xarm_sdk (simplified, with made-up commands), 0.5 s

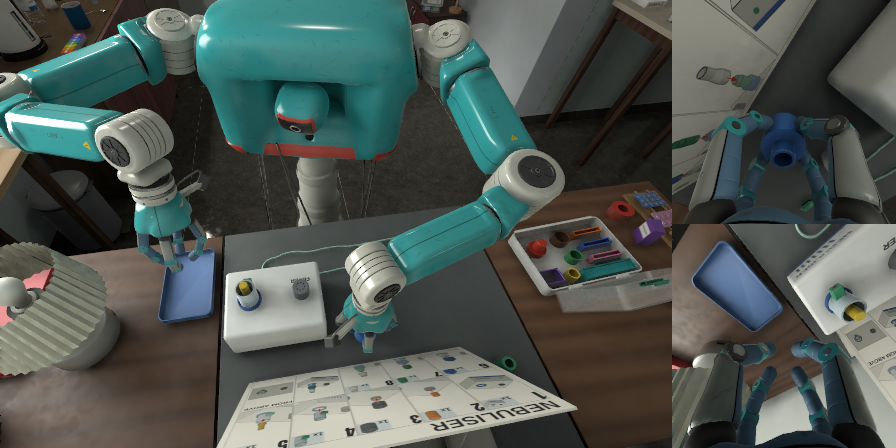R 454 -181 199, 25 0 -97, 91 35 23, 28, tips 0 -21 123, 21 0 123, 0 20 122, -20 0 123. L 501 152 58, 1 1 -100, 7 -100 -1, 36, tips 0 24 122, 25 0 122, 0 -26 122, -25 0 122. Base. Camera 738 112 696, -60 -4 -80, -8 100 0
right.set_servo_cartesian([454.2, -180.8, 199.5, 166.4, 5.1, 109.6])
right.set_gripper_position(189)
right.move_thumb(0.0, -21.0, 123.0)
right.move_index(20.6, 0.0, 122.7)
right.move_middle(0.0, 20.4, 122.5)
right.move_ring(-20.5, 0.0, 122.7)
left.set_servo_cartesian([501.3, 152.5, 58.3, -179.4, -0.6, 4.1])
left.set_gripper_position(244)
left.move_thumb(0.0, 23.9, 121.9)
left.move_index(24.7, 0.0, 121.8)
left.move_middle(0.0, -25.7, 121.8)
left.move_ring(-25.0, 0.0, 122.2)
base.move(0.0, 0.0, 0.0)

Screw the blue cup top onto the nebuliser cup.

right.set_servo_cartesian([437.0, -259.5, 216.7, 156.9, 9.7, 113.7])
right.set_gripper_position(199)
right.move_thumb(0.0, -21.6, 123.3)
right.move_index(21.3, 0.0, 123.1)
right.move_middle(0.0, 21.4, 122.8)
right.move_ring(-21.1, 0.0, 123.2)
left.set_servo_cartesian([493.4, 88.0, 143.4, -179.5, -0.6, 18.2])
left.set_gripper_position(147)
left.move_thumb(0.0, -6.0, 102.7)
left.move_index(-16.5, 0.0, 91.6)
left.move_middle(0.0, 15.7, 91.5)
left.move_ring(16.3, 0.0, 90.8)
base.move(0.2, 0.0, 0.0)
